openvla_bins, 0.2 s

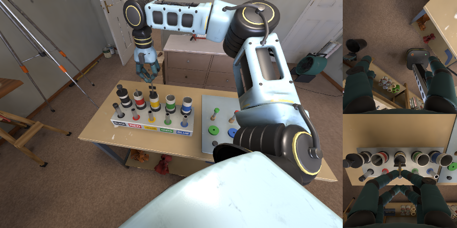R -98 -163 512, -1 61 79, 99 13 -10, 2, tips 18 -9 131, 19 10 131, -19 6 130, -19 -6 130. L -520 139 229, 0 62 79, 81 -46 36, 112, tips 19 66 131, 19 -66 131, -19 -66 131, -19 66 131. Base. Head -35 52. Camera 590, 0 -62 -79

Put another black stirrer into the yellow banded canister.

128 131 130 128 128 128 0 128 128 128 128 128 128 128 128 128 128 128 128 128 128 128 128 128 128 255 128 128 128 128 128 128 128 128 128 128 128 128 128 128 128 128 128
